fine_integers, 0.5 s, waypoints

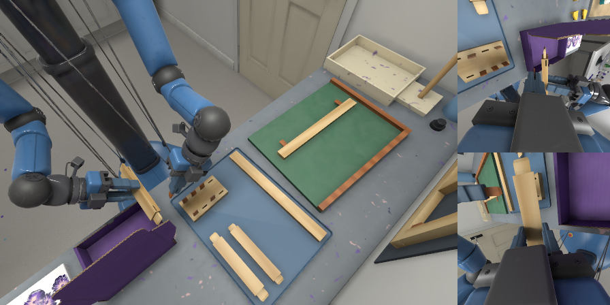R 406 -86 153, 26 69 -68, 0 -70 -71, 35. L 503 11 199, -9 -60 -79, -29 -75 60, 2. Base. Camera 788 -16 776, -40 30 -86, 65 76 -4
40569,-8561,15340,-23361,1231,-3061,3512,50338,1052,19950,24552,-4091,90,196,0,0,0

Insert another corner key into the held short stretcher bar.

40555,-8518,15337,-23359,1232,-3067,2525,49630,-1741,20225,23567,-94,65,1,-15,-26,-1
